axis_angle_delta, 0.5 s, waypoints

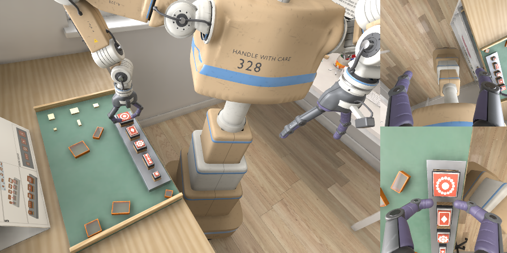R 21 -451 67, 0 0 -100, -43 90 0, 37, tips 0 -27 130, 0 27 131. L 345 37 386, 0 0 -100, 0 -100 0, 126, tips 0 75 146, 0 -74 147. Base. Camera 670 -359 767, -66 17 -74, 10 98 15

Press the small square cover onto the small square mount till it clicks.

right position: 18.3 8.5 1.4; rotation: -0.01 -0.01 -1.00 5.0; gripper: 4.2; thumb: 0.0 -0.3 0.0; index: 0.0 0.2 0.0
left position: 0.0 0.0 0.0
base: 0.0 0.0 0.0
